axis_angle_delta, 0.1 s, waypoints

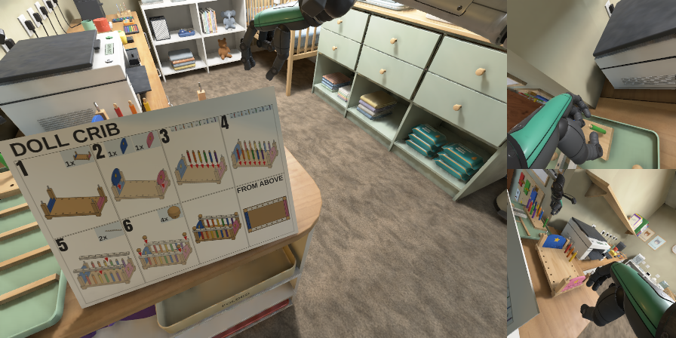R 653 107 259, 10 28 -96, 34 89 29, 34, tips 15 22 124, 24 71 125, 6 71 125, -10 40 66, -21 39 60. L 503 713 168, 2 0 -100, -20 -98 -1, 17, tips 17 -25 106, 17 -70 108, 7 -43 74, -10 -40 66, -21 -40 59. Base. Head 11 34. Camera 170 18 457, 69 16 -71, 19 -98 -4

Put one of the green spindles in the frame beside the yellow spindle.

right position: 0.0 0.1 -0.1; rotation: -0.55 -0.59 0.59 0.2; gripper: 3.3; thumb: 0.0 0.0 0.0; index: 0.0 0.0 0.0; middle: 0.0 0.0 0.0; ring: 0.0 -0.1 0.0; little: 0.0 0.0 0.0
left position: -2.9 3.5 -3.0; rotation: 0.07 0.02 1.00 6.5; gripper: 1.8; thumb: 0.0 0.0 0.0; index: 0.0 0.0 0.0; middle: 0.0 0.0 -0.1; ring: 0.0 0.0 0.0; little: 0.0 0.0 0.0
base: 0.0 0.0 -0.1
head: -0.7 -0.3
